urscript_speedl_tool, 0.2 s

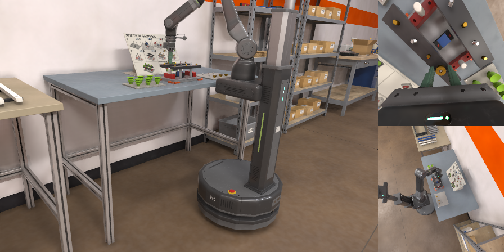R -110 189 1770, -1 100 0, 15 0 -99, 33. Base. Camera 1153, 1 33 94, 100 -5 0

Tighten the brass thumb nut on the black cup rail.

speedl(in_tool([0.001, -0.003, -0.002, -0.02, 0.01, -2.07]), a=5)
rq_move(179)
set_base([0.000, 0.000, 0.00])
